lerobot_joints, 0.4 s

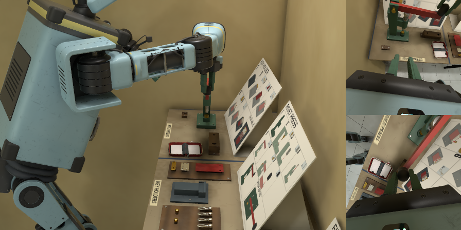R joints 116 -2 -94 58 -85 88 131, 567 41 204, 1 1 -100, 95 32 2, 31. L joints 78 82 -63 133 -111 44 -162, 456 277 198, 55 -42 -72, -60 -80 0, 23. Torso joints 441. Base. Camera -321 -1544 781, 40 85 -35, 91 -42 1
{"right_j1.pos": 116.5, "right_j2.pos": -1.9, "right_j3.pos": -94.0, "right_j4.pos": 58.1, "right_j5.pos": -84.9, "right_j6.pos": 87.6, "right_j7.pos": 130.9, "right_grip.pos": 28, "left_j1.pos": 77.8, "left_j2.pos": 82.3, "left_j3.pos": -63.4, "left_j4.pos": 132.6, "left_j5.pos": -110.9, "left_j6.pos": 44.3, "left_j7.pos": -162.2, "left_grip.pos": 21, "t1.pos": 441.4, "forward.pos": 0.0, "left.pos": 0.0, "turn_left.pos": 0.0}

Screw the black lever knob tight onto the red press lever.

{"right_j1.pos": 116.5, "right_j2.pos": -1.9, "right_j3.pos": -94.0, "right_j4.pos": 58.2, "right_j5.pos": -84.9, "right_j6.pos": 87.5, "right_j7.pos": 131.0, "right_grip.pos": 43, "left_j1.pos": 77.8, "left_j2.pos": 82.3, "left_j3.pos": -63.4, "left_j4.pos": 132.6, "left_j5.pos": -110.9, "left_j6.pos": 44.4, "left_j7.pos": -162.2, "left_grip.pos": 21, "t1.pos": 441.4, "forward.pos": -0.1, "left.pos": 0.0, "turn_left.pos": 0.0}
